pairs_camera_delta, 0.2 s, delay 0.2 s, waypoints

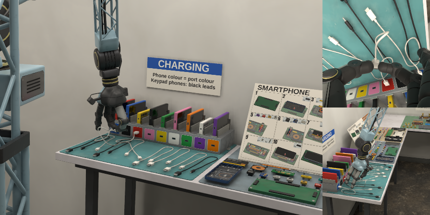R -169 84 1713, 10 95 29, -57 -18 80, 8, tips 0 -18 159, 30 97 175, 0 14 160, -30 94 176. Camera 495, 5 -98 -20

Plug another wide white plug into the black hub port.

position x=+0 y=+0 z=+51 rotation rx=+2.9 ry=-21.2 rz=-5.3 grip=-8 thumb thumb_x=+0 thumb_y=+21 thumb_z=-15 index index_x=+0 index_y=-2 index_z=+1 middle middle_x=+0 middle_y=-31 middle_z=-23 ring ring_x=+0 ring_y=+0 ring_z=+0
